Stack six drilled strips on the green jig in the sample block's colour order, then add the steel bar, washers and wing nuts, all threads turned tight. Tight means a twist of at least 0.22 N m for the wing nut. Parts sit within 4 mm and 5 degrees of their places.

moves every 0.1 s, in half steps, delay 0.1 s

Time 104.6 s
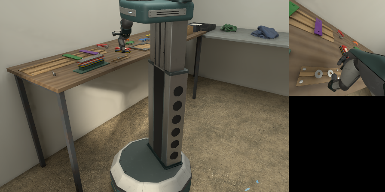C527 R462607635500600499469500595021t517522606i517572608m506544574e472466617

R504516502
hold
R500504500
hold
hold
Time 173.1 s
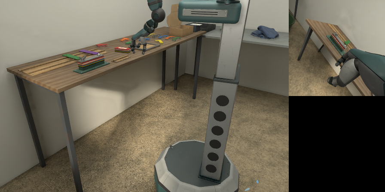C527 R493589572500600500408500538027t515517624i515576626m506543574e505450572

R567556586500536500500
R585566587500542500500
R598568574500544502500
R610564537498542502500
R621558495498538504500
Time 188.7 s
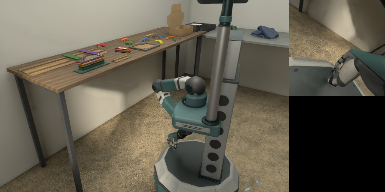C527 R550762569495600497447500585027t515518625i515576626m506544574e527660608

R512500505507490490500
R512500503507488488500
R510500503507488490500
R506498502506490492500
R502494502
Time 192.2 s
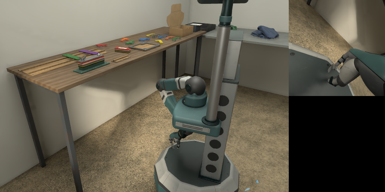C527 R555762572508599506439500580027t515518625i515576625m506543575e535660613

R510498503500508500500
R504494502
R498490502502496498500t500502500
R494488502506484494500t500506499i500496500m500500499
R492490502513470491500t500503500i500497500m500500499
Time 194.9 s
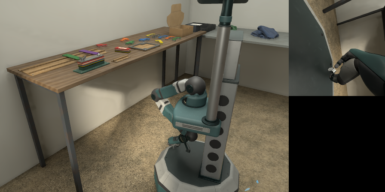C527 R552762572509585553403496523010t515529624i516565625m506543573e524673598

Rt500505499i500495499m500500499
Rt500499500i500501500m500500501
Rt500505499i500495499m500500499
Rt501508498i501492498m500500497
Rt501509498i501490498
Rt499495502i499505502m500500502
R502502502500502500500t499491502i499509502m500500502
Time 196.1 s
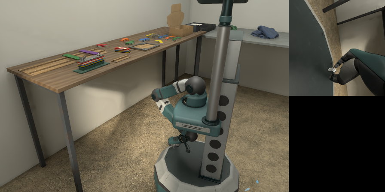C527 R553763572510584553403496524014t515526625i515567626m507543574e525673599

Rt500506500
Rt500505500i501493500
Rt500505500i501493500
Rt500505500i500498500
Rt501504499i501494498
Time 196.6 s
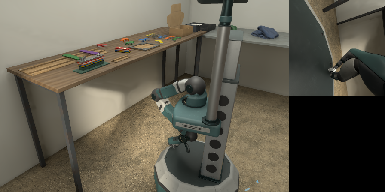C527 R553763573510584553403496524001t515535625i516558626m507543574e525673599

Rt501508497i502490496m500500498
Rt501510496i502487495m500500497
Rt501512496i502488496
Rt501510497i502490497m500500497
Rt500506498i501494498m500500497
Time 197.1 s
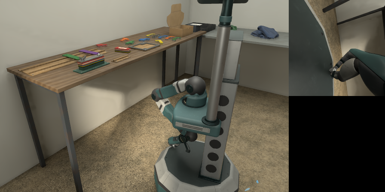C527 R553763573510584553403496524000t515536624i516556625m507543572e525673599

Rt500505498i500495498m500500497
R500498500m500500497
R500494500m500500497
R500488502496506502500t501506499m500500497
R500482502486514501500
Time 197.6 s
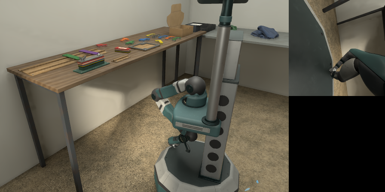C527 R552762573510584553403496524000t515536624i516557625m507543568e524672599

R500480504480520503500
R498480504478522503500
R500484502482518501500
R500492500490508499500
R500498500
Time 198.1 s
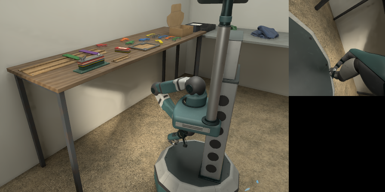C527 R553758573515592536408500539000t515536624i516557625m507543566e524662605

R500500500500500500500
R500500500
R500498500
R500492500e500492500
R500482500e500482500
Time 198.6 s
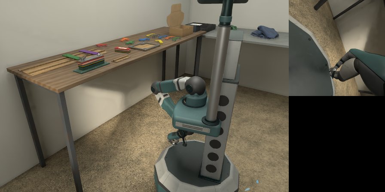C527 R553757573516592536408500540000t515536624i516557625m507543566e524661605

R500474500e500474500
R500466500e500466500
R500458500e500458500
R500452500e500452500
R500446500e498448502
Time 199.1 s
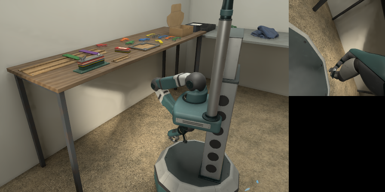C527 R553748573516592536408500540000t515536624i516557625m507543566e524651605

R500446500e498450502
R500454500e500454502
R500456500e500456500
R500454500e500456500
R500458500e500458500
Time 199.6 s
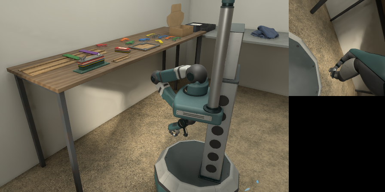C527 R553737573516592536408500540000t515536624i516557625m507543566e524641605

R500458500e500458500
R500458500e500458500
R500460500e500458500
R500458500e500458500
R500458500e500458500
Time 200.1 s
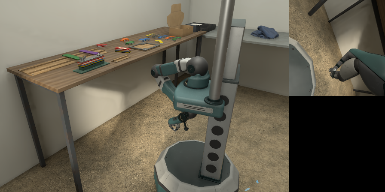C527 R553725573515592536408500540000t515536624i516557625m507543566e524630605

R500456500e500456500
R500454500e500454500
R500454500e500454500
R500454500e500456500
R500458500e500458500
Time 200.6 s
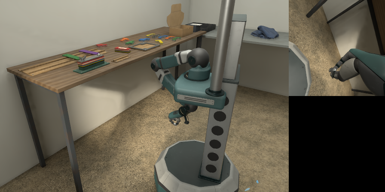C527 R553712573515592536408500540000t515536624i516557625m507543566e524616605

R500460500t501506498i500496499m500501499e500458500
R500458500e500456500
R500454500e500454500
R500454500e500454500
R500454500i501494498e500456500
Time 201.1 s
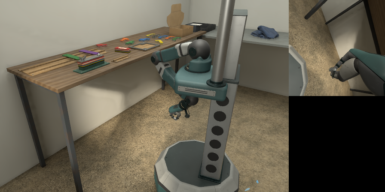C527 R553701573515592536408500540000t515537624i516558626m507544565e524604605

R500460500e500460500
R500460500e500460500
R500460500e500460500
R500464500e500462500
R500474500e502468498
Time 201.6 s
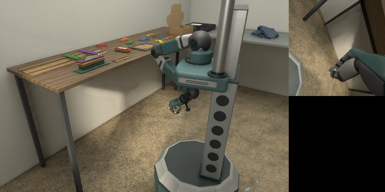C527 R553691573515592536408500540000t515536624i516557625m507544565e524596605

R500482500e502478498
R500490500
hold
hold
hold
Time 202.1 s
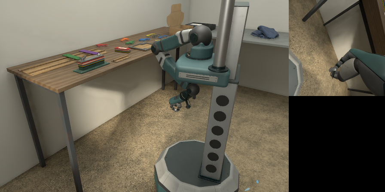C527 R553687573516592536408500540000t515536624i516557625m507544565e524591605

hold
R500496500
R500490500e500490500
R500480500e500480500
R500472500e500470500
R500464500e500464500
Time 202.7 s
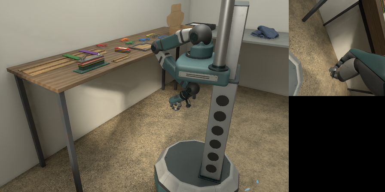C527 R553684573515592536408500540000t515536624i516557625m507544565e524587605

R500456500e500458500
R500450500e498452502
R500448500e498452502
R500454500e500456502
R500458500e500460500
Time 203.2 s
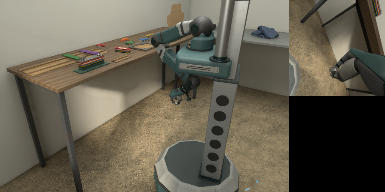C527 R553673573515592536408500540000t515536624i516557625m507544565e524578605

R500462500e500462500
R500464500e500464500
R500464500e500464500
R500462500e500462500
R500462500e500462500
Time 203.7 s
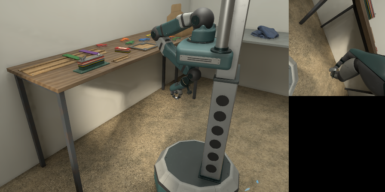C527 R553662573515592536408500540000t515536624i516557625m507544565e524566605

R500462500e500462500
R500462500e500462500
R500460500e500460500
R500460500e500460500
R500460500e500460500
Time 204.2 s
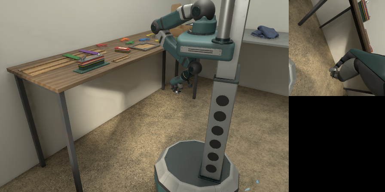C527 R553651573515592536408500540000t515536624i516557625m507544565e524555605

R500460500e500460500
R500460500e500460500
R500458500e500460500
R500460500e500460500
R500458500e500458500
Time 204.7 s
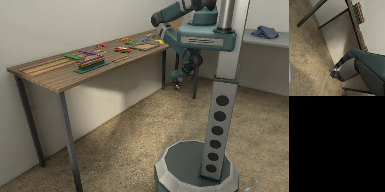C527 R553641573515592536408500540000t515536624i516557625m507544565e523545605

R500458500e500458500
R500462500e500460500
R500460500e500460500
R500460500e500460500
R500460500e500460500
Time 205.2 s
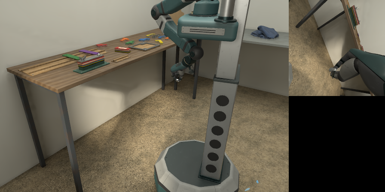C527 R553630573515592536408500540000t515536624i516557625m507544565e524534605

R500458500e500460500
R500460500e500462500
R500464500e500462500
R500466500e502464498
R500470500e502466498
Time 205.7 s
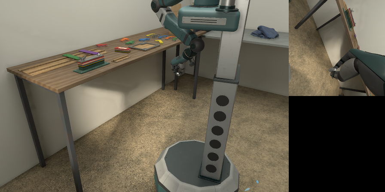C527 R553620573515592536408500540000t515536624i516557625m507544565e524524605

R500478500e502474498
R500486500
hold
hold
hold
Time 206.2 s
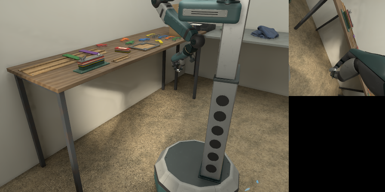C527 R553616573516592536408500540000t515536624i516557625m507544565e524520605

hold
R483492517
R464486538500498502500
R438478562500496500500
R419470581500494500500
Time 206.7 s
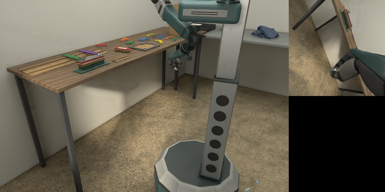C527 R545614580515592536408500538000t515536624i516557625m507544565e520509607

R406466588500494500500t501507498
R402464588500494500500
R397464582502490500500
R389466573504484498500i501494498m500500499
R382466559508478498500t501508498i501492498
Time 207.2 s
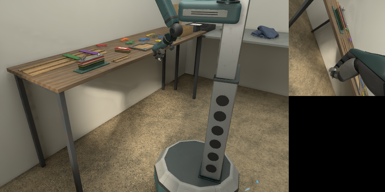C527 R519605602512592538405500530000t515536624i516557625m507544565e516475603

R377468547510474499500t501510497i502491497m500500498
R374472536512472499500t501511496i502490496
R372474534512472497500t501511496i502489496
R371480538512474497500t501512496i501488496m500501499
R373486546512478497500
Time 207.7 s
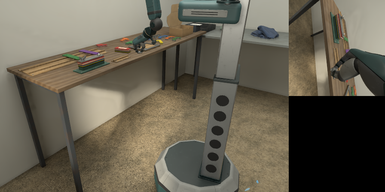C527 R486598614504587550400501506000t515538624i516556625m507545563e510462592

R376494556512480495500
R382500565512482495500
R385506573510486495500
R389510575510488495500
R391516575510488493500
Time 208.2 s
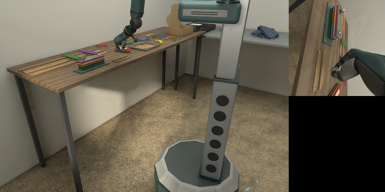C527 R455598632500581559401507492000t515538624i516556625m507545563e507468591

R397526572510488495500
R420540557508492496500
R448552537504494498500
R473548518
R488536505502498500500
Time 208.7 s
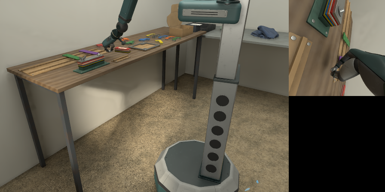C527 R437607646500578563402511485000t515538624i516556625m507545563e505485592

R496522500t501510497i501491497
R498514500t501506498i501495498
Rt501504499i501496499m500499501
Rm500499502
hold
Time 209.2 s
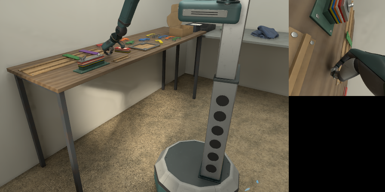C527 R436611646499577564402511485000t515537624i516557626m507545563e504492592

hold
R502508498513498517500
R504516496526498534500
R508518495528496532500t500506498i500494498
R504510496521498523500t501507498i501493498
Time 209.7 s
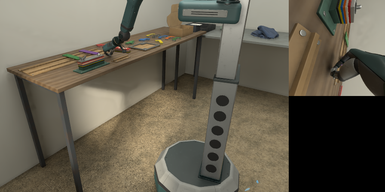C527 R436613646486567573401497484000t515537624i516557626m507544564e505498592

R502506498t501506498i501494498m500500499
R500506500504500504500t501505498i501495498m499500500
hold
Rt500504499i500497499m500500501
Rt500501500i500499500m501500500
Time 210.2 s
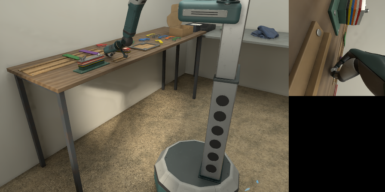C527 R436614646482562576402492483000t516537624i516557625m506544564e505501592

Rt500499500i500501500
Rt500497500i500503500
Rt500495500i500505500
Rt500488500i499512500m499498503
Rt500491500i499509500m499498504
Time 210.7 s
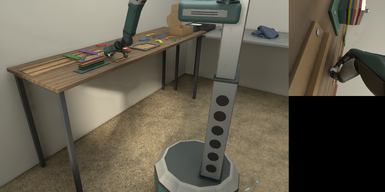C527 R436614646482562576402493483005t515533624i516561626m507544564e505501592

Rm499499508
hold
hold
Rm500500502
Rm500501502
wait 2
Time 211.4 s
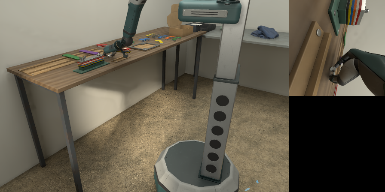C527 R436614646482562576402493483016t515525624i515569626m506543574e505501592

R502478498t500499501i500501500
R504454498496502498500t500493501i500506500
R512440497480508495500t500491500i500509500
R524440493464518492500i500507500
R537448488456524493500
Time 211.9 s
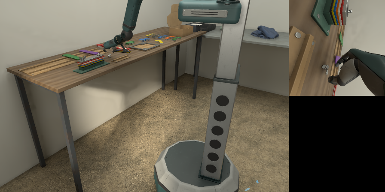C527 R439604645489572568401494490028t515517624i515577626m506544574e505486592

R545458485454530495500
R553472483456534501500
R561478482458538505500
R565488478461540510500
R568490476465542514500
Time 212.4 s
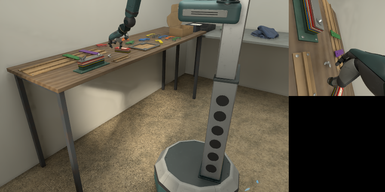C527 R454597638502593537403493523030t515516624i515577626m506544574e509468594

R570494476467544516500
R570496476469544516500
R570498476469544516500
R570498476471544516500
R570496476473544516500
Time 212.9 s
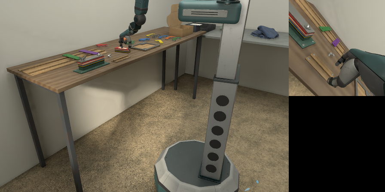C527 R471596630496599509421491561030t515516624i515577626m506544574e514461596

R570498476473544516500
R565498478473544516500
R561500480477540515500
R545500485483530511500
R531500490490520507500
